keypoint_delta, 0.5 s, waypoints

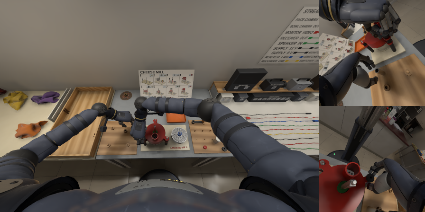R -96 635 226, -1 100 1, -20 1 -98, 26, tips 15 26 124, 24 69 125, 6 67 126, -10 40 66, -21 39 60. L -201 663 319, 0 100 0, -98 0 -18, 29, tips 15 -24 124, 24 -69 125, 7 -69 125, -10 -40 66, -21 -39 60. Base. Head 0 54. Camera 1625, 0 81 58, 100 0 0

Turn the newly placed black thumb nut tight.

R501500500513501470489500529t502516496i499491498m500491497r500500497l500500498 L501500500495499499504499500t500500500i500500500m500500500r500500500l500500500 B500500500
